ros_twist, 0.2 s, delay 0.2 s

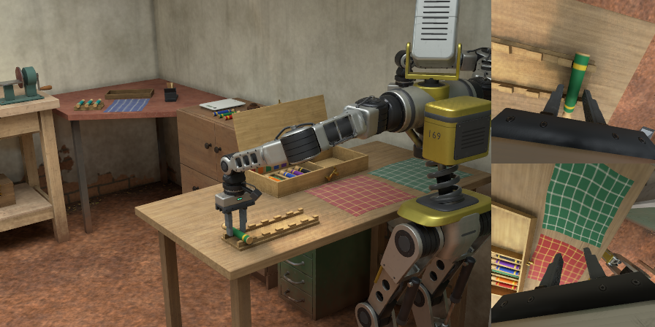R 358 -199 242, 0 0 -100, -77 -64 0, 40. L 241 565 42, 0 0 -100, -8 100 0, 36. Base. Camera -1274 1376 833, 83 -46 -32, -50 -87 -4

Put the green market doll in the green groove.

right_twist: {linear: {x: 0.000, y: 0.000, z: 0.000}, angular: {x: 0.00, y: 0.00, z: 0.00}}
right_gripper: {position: 0.040}
left_twist: {linear: {x: 0.000, y: -0.001, z: -0.003}, angular: {x: 0.00, y: 0.00, z: 0.00}}
left_gripper: {position: 0.019}
cmd_vel: {linear: {x: 0.000, y: 0.000}, angular: {z: 0.00}}
